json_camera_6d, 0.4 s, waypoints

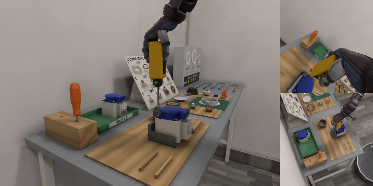R 49 -101 521, 7 97 24, -84 -8 54, 38, tips 12 14 105, 17 63 105, 3 65 106, -11 65 103, -23 60 92. Base. Camera 283, 0 -97 -23
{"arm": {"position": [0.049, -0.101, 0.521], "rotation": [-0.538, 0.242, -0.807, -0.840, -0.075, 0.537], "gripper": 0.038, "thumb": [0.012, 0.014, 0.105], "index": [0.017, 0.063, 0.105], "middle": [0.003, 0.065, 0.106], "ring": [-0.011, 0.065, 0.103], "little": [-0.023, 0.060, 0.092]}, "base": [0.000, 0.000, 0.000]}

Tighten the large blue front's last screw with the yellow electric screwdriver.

{"arm": {"position": [0.050, -0.089, 0.523], "rotation": [-0.539, 0.243, -0.806, -0.839, -0.074, 0.539], "gripper": 0.022, "thumb": [0.013, 0.036, 0.100], "index": [0.017, 0.053, 0.103], "middle": [0.002, 0.058, 0.104], "ring": [-0.010, 0.060, 0.102], "little": [-0.023, 0.060, 0.092]}, "base": [0.000, 0.000, 0.000]}
